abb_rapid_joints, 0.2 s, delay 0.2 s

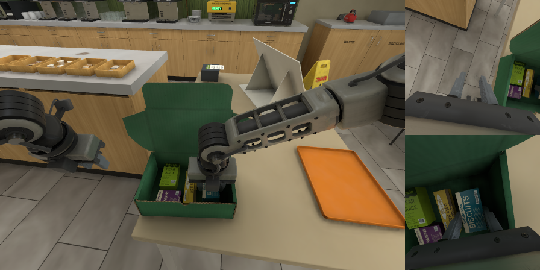R joints 97 15 -116 105 -101 66 95, 408 -23 813, 19 0 -98, -2 -100 0, 46. L joints 118 69 -124 129 -107 66 61, 412 267 904, 38 -1 -93, -3 -100 0, 32. Torso joints 356. Base. Head 0 40. Camera 125 0 1239, 77 0 -64, 0 -100 0
T_ROB_R: MoveAbsJ [97.3,15.3,-115.8,105.4,-101.5,65.6,94.9], vmax, fine, tool0;
T_ROB_R: g_MoveTo 46.4;
T_ROB_L: MoveAbsJ [117.8,69.3,-123.9,129.2,-107.1,66.1,61.0], vmax, fine, tool0;
T_ROB_L: g_MoveTo 32.1;
Set_torso [356.3];
Set_base [0.0,0.0,0.0];
Set_head [0.1,39.9];

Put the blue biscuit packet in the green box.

T_ROB_R: MoveAbsJ [95.9,15.1,-116.7,104.9,-103.2,64.6,95.3], vmax, fine, tool0;
T_ROB_R: g_MoveTo 43.2;
